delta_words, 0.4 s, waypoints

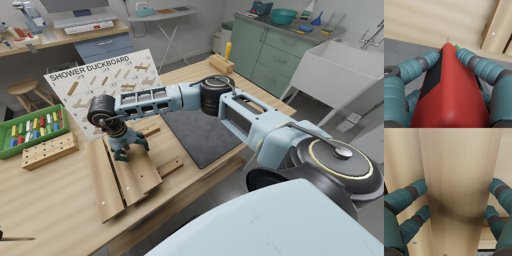R -229 483 264, 1 100 0, 83 -1 55, 63, tips 18 -28 130, 19 51 131, -19 51 131, -19 -28 131. L -383 293 -3, 0 100 0, 70 0 71, 15, tips 22 15 129, 19 -16 130, -19 -15 129, -19 18 130. Base. Head -34 52. Camera 554, 0 78 62, 100 0 0

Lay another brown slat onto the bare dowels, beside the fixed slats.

R right 18 down 6 away 12 tipnear 4 cw 1 tipleft 4 close 15t500525491i500454493m500454493r500539481 L right 1 away 1 tipaway 0 close 15t497470481i498543468m499544461r498455469 B500500500
